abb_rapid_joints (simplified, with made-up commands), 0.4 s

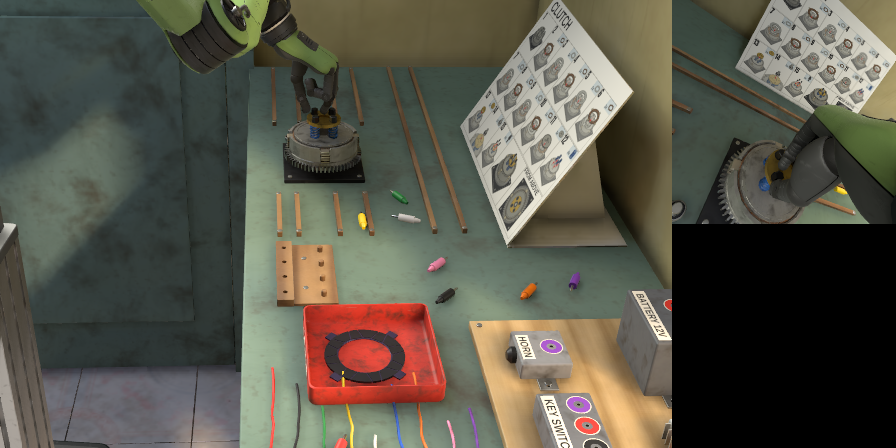R joints -1 37 87 -91 93, 378 -506 108, -3 0 -100, -9 -100 0, 5, tips 15 32 125, 15 62 126, 7 42 72, -10 40 66. Torso joints 918. Base. Camera -1148 -604 814, 85 3 -53, 5 -100 3
MoveAbsJ [-0.6,37.1,87.3,-91.3,93.2], v10, fine, tool0;
g_MoveTo 5.5;
Set_thumb [14.5,31.6,124.7];
Set_index [15.2,62.2,126.0];
Set_middle [6.7,41.9,72.3];
Set_ring [-9.9,39.9,65.8];
Set_torso [918.3];
Set_base [0.0,0.0,0.0];

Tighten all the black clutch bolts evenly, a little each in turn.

MoveAbsJ [-0.6,37.0,87.1,-91.1,93.3], v10, fine, tool0;
g_MoveTo 0.0;
Set_thumb [15.5,37.1,123.7];
Set_index [16.2,55.8,124.9];
Set_middle [6.1,43.7,74.0];
Set_ring [-9.9,39.9,65.3];
